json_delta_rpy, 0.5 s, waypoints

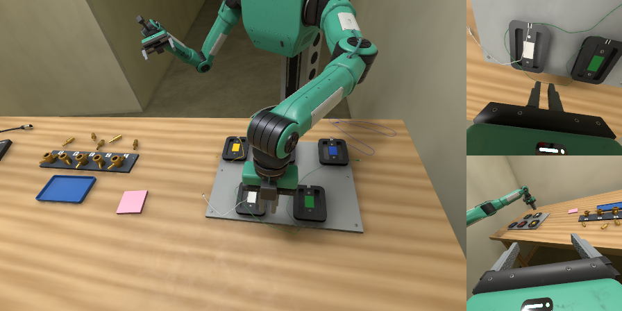R 575 -231 185, 40 90 -16, 90 -42 -15, 110. L 795 534 87, 15 4 -99, -58 82 -5, 16. Camera 1005 723 586, -40 -55 -74, -71 70 -13

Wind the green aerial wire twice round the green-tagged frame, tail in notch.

{"right": {"position": {"x": -0.1, "y": -0.4, "z": -0.3}, "rotation": {"roll": -0.2, "pitch": -0.2, "yaw": 0.5}}, "left": {"position": {"x": 2.7, "y": 23.0, "z": -13.3}, "rotation": {"roll": 6.8, "pitch": 6.3, "yaw": -56.9}}}
